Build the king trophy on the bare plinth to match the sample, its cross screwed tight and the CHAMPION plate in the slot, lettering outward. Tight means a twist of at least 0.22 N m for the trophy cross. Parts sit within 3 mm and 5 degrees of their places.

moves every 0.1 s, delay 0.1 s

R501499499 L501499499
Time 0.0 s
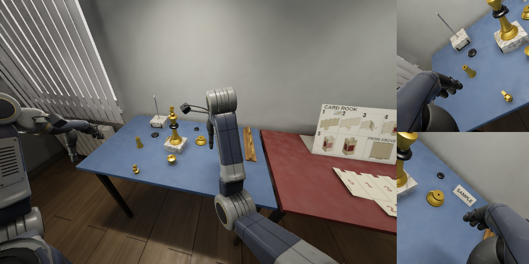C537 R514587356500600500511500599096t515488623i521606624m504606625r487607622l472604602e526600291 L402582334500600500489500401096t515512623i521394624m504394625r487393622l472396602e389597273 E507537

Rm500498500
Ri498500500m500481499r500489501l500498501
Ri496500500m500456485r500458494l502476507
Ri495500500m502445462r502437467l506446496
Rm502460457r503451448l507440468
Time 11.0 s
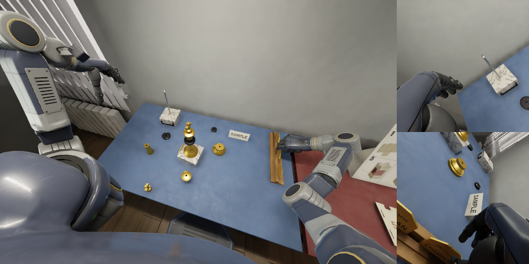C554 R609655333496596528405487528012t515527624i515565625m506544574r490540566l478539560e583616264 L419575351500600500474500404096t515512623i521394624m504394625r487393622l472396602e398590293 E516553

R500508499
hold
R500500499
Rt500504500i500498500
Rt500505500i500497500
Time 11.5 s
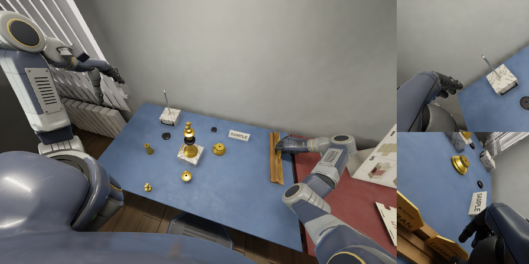C554 R609658333496596528405487528012t515527624i515565625m506544574r490540566l478539560e583616264 L419575351500600500474500404096t515512623i521394624m504394625r487393622l472396602e398590293 E516553

Rt500505500
Rt500504500i500497500
Rt500504500i500497500
Rt500504500i500497500
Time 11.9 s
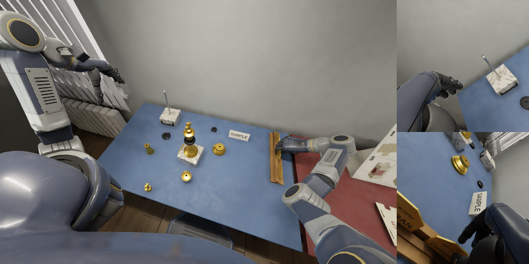C554 R609658333496596528405487528004t515533624i515562625m506544574r490540566l478539560e583616264 L419575351500600500474500404096t515512623i521394624m504394625r487393622l472396602e398590293 E516553

Rt500504500i500497500
Rt500504500i500497500
Rt500504500i500496500
Rt500499500i500496500
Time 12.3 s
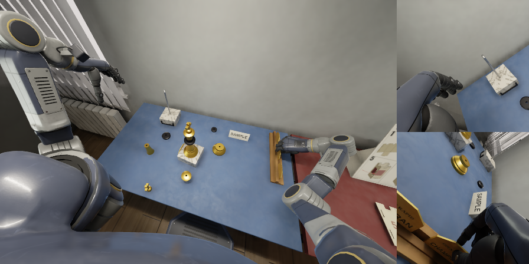C554 R609658333496596528405487528000t515537625i516558625m506544574r490540566l478539560e583616264 L419575351500600500474500404096t515512623i521394624m504394625r487393622l472396602e398590293 E516553

Rt500499500i500496501
Ri500496501
Rt500501500i501495500
Rt500507498i501493497m500500499r500500499l500500499
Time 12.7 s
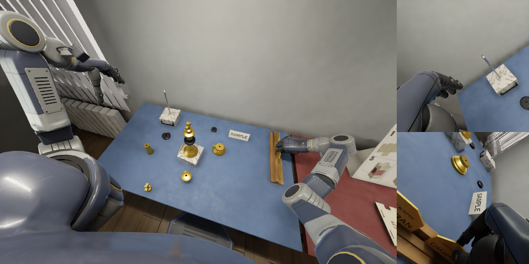C554 R609658333496596528405487528000t515537625i516554626m506544574r490540566l478539560e583616264 L419575351500600500474500404096t515512623i521394624m504394625r487393622l472396602e398590293 E516553

Rt501511497i502492497m500500497r500500497l501500497
hold
Rt501508498m500500497r500500497l501501497
Rm500500497r500500497l500500498
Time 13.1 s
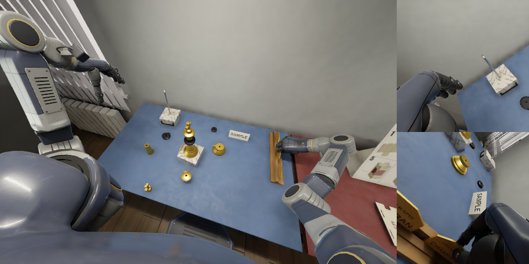C554 R609658333496596528405487528000t515539624i517553626m506544571r490540563l479539557e583616264 L419575351500600500474500404096t515512623i521394624m504394625r487393622l472396602e398590293 E516553

R500498499m500500497r500500497l500500498
R500491499m500500497r500500497l500500498
R500483499
R500478499500501500500m500500497r500501498l500501498
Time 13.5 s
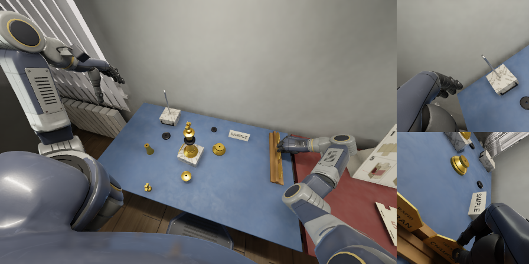C554 R609654333496596528405487528000t515539624i517553626m506544567r491540559l479540554e583616264 L419575351500600500474500404096t515512623i521394624m504394625r487393622l472396602e398590293 E516553

R499475499500503500500e496498506
R496469500500508500500
R491465501500513500500i500492497m500501499r499501499l500501499
R482465502500516500500
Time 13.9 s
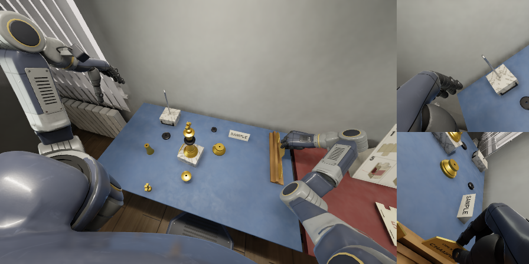C554 R608643333499596529408488536000t515539624i517553626m506544565r491541558l479540553e579617265 L419575351500600500474500404096t515512623i521394624m504394625r487393622l472396602e398590293 E516553

R475466504500516500500
R474468505500516500500
R476470504500515501500
R481477503500511501500
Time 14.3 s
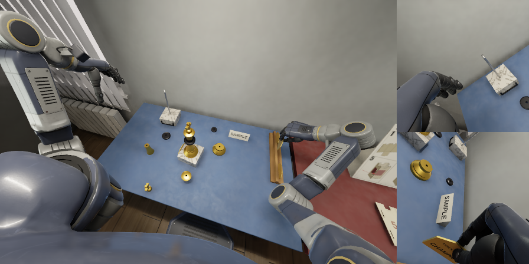C554 R598628335506596528419488558000t515539624i516553626m506545564r490541558l478541552e571620265 L419575351500600500474500404096t515512623i521394624m504394625r487393622l472396602e398590293 E516553

R488485502500507500500
R495493501
R499498499
hold
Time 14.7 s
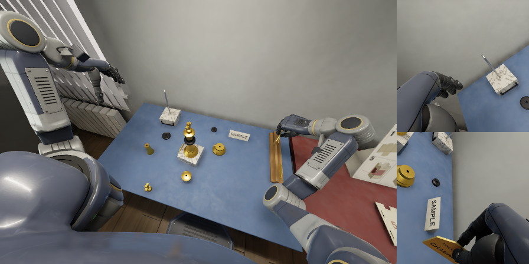C554 R593623336508596527425488565000t515539624i516553626m506545564r490541558l478541552e569620265 L419575351500600500474500404096t515512623i521394624m504394625r487393622l472396602e398590293 E516553

hold
hold
B500505498
B499515494
B499525489
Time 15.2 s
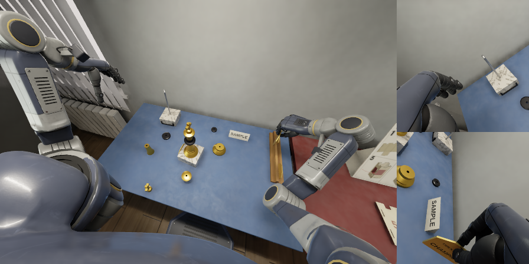C554 R593623336508596527425487565000t515539624i516553626m506545564r490541558l478541552e567621265 L419574351500600500474500404096t515512623i521394624m504394625r487393622l472396602e396590293 E515554

B499534486
B499543483
B498550479
B498554477
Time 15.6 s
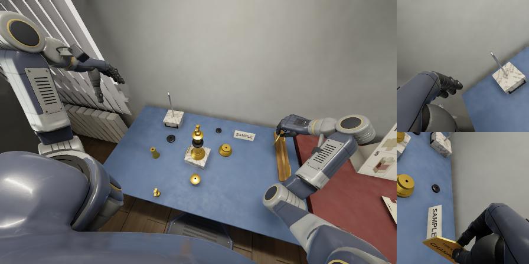C554 R593623336508596527425488565000t515539624i516553626m506545564r490541558l478541552e571620265 L419575351500600500474500404096t515512623i521394624m504394625r487393622l472396602e400590292 E516554

B499558476
B499560475
B499559474
B498557475
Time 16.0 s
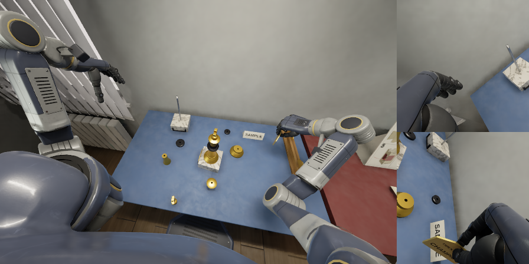C554 R594623336508596527425488565000t515539624i516553626m506545564r490541558l478541552e569620265 L420575351500600500474500404096t515512623i521394624m504394625r487393622l472396602e398590293 E516554

B498554477
B498549480
B499542483
B499534486
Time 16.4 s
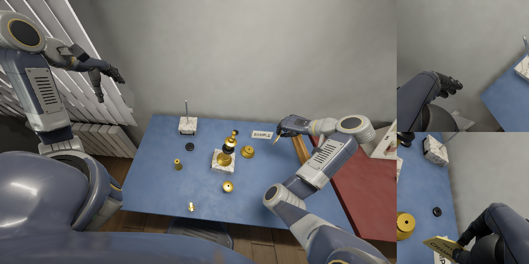C554 R594622336508596527425488565000t515539624i516553626m506545564r490541558l478541552e570620265 L420575351500600500474500404096t515512623i521394624m504394625r487393622l472396602e399590293 E516553

B499524490
B500514494
Rt502508498i501493498r500501500
hold
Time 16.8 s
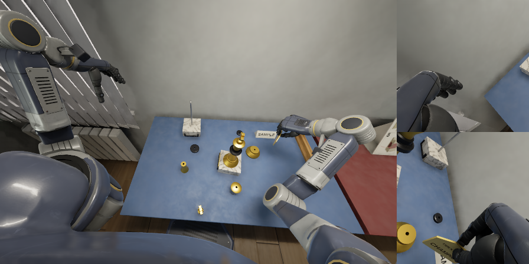C554 R594622336508596527425488565000t515539624i516553626m506545564r490542558l478541552e570620265 L420575351500600500474500404096t515512623i521394624m504394625r487393622l472396602e399590293 E516553

hold
hold
hold
hold
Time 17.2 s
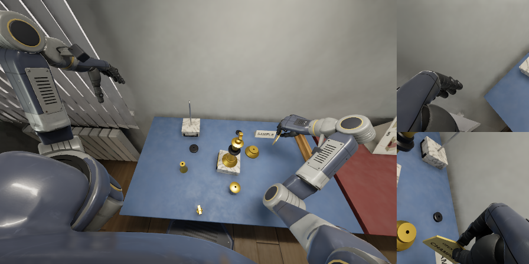C554 R593623336508596527425488565000t515539625i516553626m506545564r490542558l478541552e569620265 L419575351500600500474500404096t515512623i521394624m504394625r487393622l472396602e398590293 E516554

hold
hold
R491496500500502500500 L505508501503501495500e501510492
R478492503500505500500 L507519504505502490500e501522481
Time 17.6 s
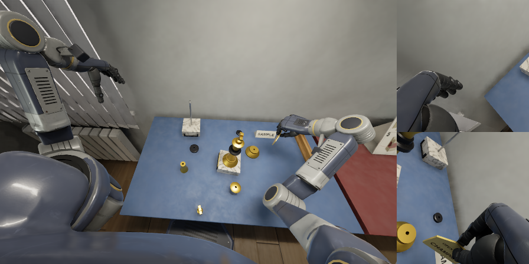C554 R590621337509596527426488566000t515539625i516553626m506545564r490542558l478541552e568621265 L420577352505600502473504404096t515512623i521394624m504394625r487393622l472396602e397592292 E516553

R464489506500508500500 L508526506507502487500e503528474
R455486507500510500500 L509529508508503485500e511534474
R451484508500511500500 L510531508508504484500e521538478
R450484508500511500500 L512532509508504484500e528538481
